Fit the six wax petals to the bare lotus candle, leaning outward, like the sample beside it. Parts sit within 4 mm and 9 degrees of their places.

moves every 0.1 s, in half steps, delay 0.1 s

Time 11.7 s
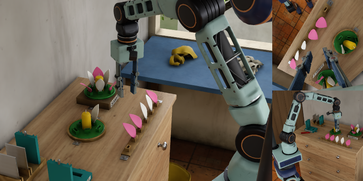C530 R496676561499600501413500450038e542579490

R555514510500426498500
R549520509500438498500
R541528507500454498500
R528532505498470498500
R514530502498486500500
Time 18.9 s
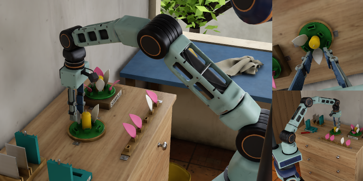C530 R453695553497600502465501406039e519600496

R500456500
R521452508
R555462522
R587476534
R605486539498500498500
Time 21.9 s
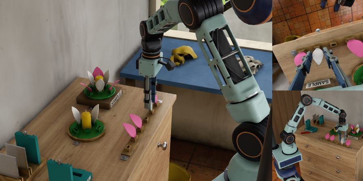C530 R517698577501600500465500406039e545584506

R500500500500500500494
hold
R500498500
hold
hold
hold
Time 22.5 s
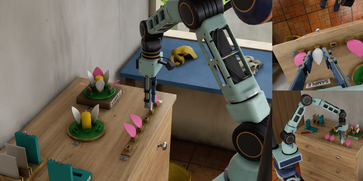C530 R517697577500600500465500406033e545584505

R500498500
R500490500
R500476500
R498456498500498500500
R491442494500494500500
R467446478500474500500
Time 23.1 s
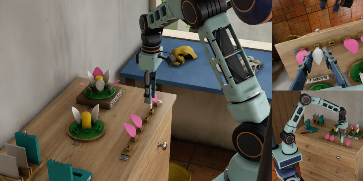C530 R517692577500600500466500406033e546583504

R440464461500452500500
R429480455500436500500
R430490457500426502500
R434494460500422502500e490500490
R438496460500422502500
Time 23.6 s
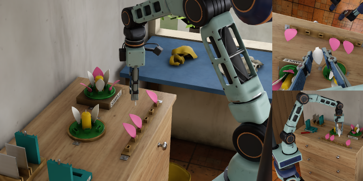C530 R500682567499600500520500402033e547580499

R440500461500422502500
R444502463500422502500
R444500463498422502500
R440502461498420502500
R438502460500422502500
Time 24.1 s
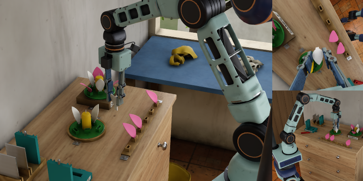C530 R486682557499600498577500436033e544581499

R436504458500422502500
R434508458498428500500
R434512460498438500500
R442522463498452502500
R456530472500466502500
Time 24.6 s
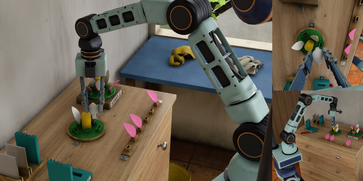C530 R468684546500600496600500501033e537587501

R478532486500484502500
R493528495
R500514500500500500500
R500504500e495500493
hold
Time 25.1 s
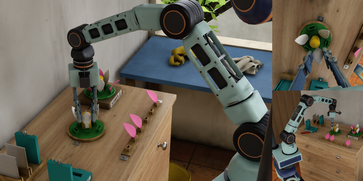C530 R462691542501600496599500517033e533590503

hold
hold
R502502500
R502506500500502500500
R500510500
R500512500
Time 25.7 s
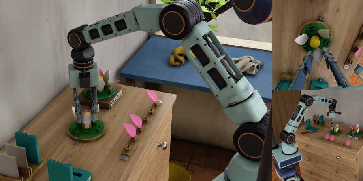C530 R462692542500600496599500516033e532590502

R500514500
R500516500
R500514500
R500512500
hold
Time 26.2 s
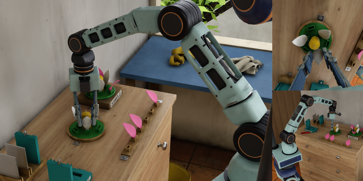C530 R462695542500600496599500516033e532591502

hold
hold
hold
R502502500500500500514
hold
R500500500
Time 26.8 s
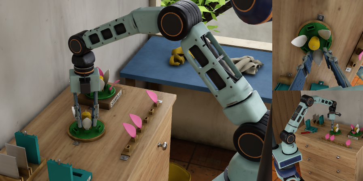C530 R462696542500600496599500516036e531591503

R498498500
hold
hold
R500494500
R500486500
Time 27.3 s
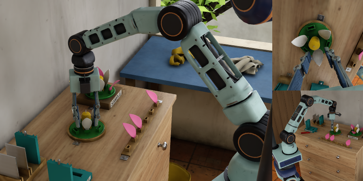C530 R462696542500600496599500516047e531591503

R500470500
R500452500
R516446513500510500500
R542460536500526500500
R564480552500544500500
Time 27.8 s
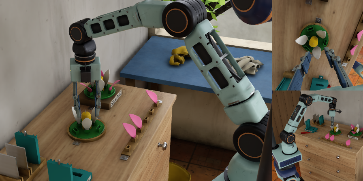C530 R465686544500600496599500510047e534588501

R569490557500558500500
R567496557502564498500
R565498554502568498500
R560498551500570500500
R558500549500572500500
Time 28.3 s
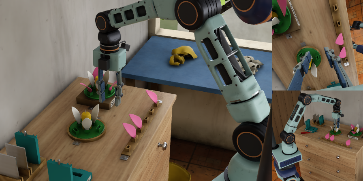C530 R481683558499600498592500460047e543584502

R558502549500572498500e504498499
R555500544500570498500
R555500546500572498500
R558500549500570498500
R562502550500572498500
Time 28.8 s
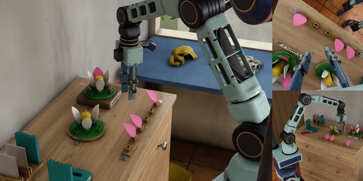C530 R499683572498600499539500408047e545583503

R562502550500570498500
R562504552500564498500
R562508552500558498500
R557514547500548498500
R548518541500536498500
